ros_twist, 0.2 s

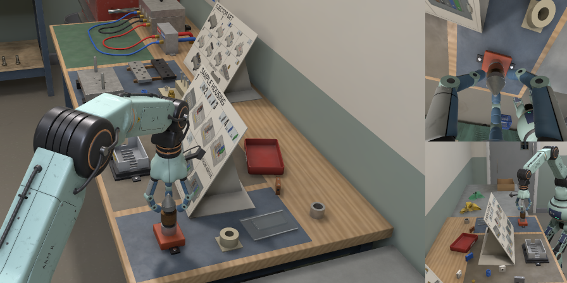R 553 111 965, 1 1 -100, -77 -64 -1, 45, tips 0 -30 147, 27 15 147, -26 15 146. Base. Camera -271 -553 1784, 71 47 -52, 57 -82 3

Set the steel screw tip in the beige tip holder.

twist: {linear: {x: 0.000, y: 0.003, z: 0.000}, angular: {x: 0.00, y: 0.00, z: 0.00}}
gripper: {position: 0.043}
thumb: {thumb_x: 0.000, thumb_y: 0.017, thumb_z: -0.001}
index: {index_x: -0.012, index_y: -0.005, index_z: 0.000}
middle: {middle_x: 0.012, middle_y: -0.009, middle_z: 0.000}
cmd_vel: {linear: {x: 0.000, y: 0.000}, angular: {z: 0.00}}
